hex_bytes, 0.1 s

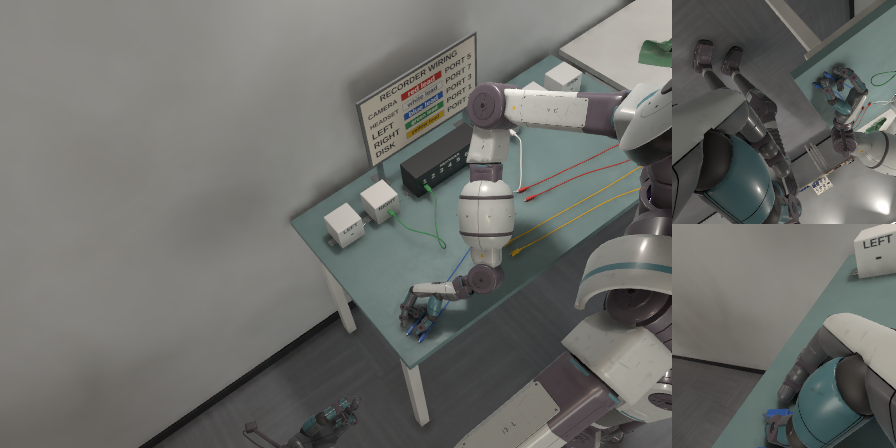R -86 1544 792, -54 62 -58, -73 0 68, 8, tips 24 38 153, 23 79 155, 9 54 93. L -228 1344 506, 78 -41 47, -33 -91 -25, 11, tips 21 -36 153, 23 -80 155, 9 -54 93. Base. Camera 1560, -15 79 60, 98 19 0

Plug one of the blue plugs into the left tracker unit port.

7F480380B8027F57FEECD800800800800800800800800800800800800800800800E8C800800800800800800800800800800800800
